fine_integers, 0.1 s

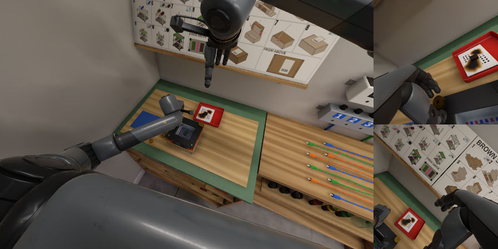R 502 49 454, 0 0 -100, 100 0 0, 96, tips 17 -13 122, 29 106 123, 6 107 125, -18 107 121. L 561 188 106, -2 -1 -100, -99 -16 2, 35, tips 17 -21 123, 26 -72 125, 6 -73 124, -13 -40 66. Base. Head 16 56. Camera 118 20 712, 54 15 -83, 28 -96 0
50222,4937,45379,22209,22217,-10,9600,1684,-1271,12193,2906,10596,12350,560,10700,12461,-1797,10679,12108,56136,18777,10638,23756,-20236,-43,3474,1675,-2117,12333,2582,-7215,12480,560,-7267,12412,-1313,-4048,6628,0,0,0,2788,9769

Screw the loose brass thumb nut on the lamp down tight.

50282,4915,45353,22209,22219,-1,9600,1682,-1267,12195,2905,10594,12350,560,10697,12462,-1797,10676,12109,56100,18667,10520,28112,-13817,-1,3518,1669,-2131,12334,2615,-7189,12497,560,-7273,12408,-1324,-4047,6639,3,0,2,2798,9766
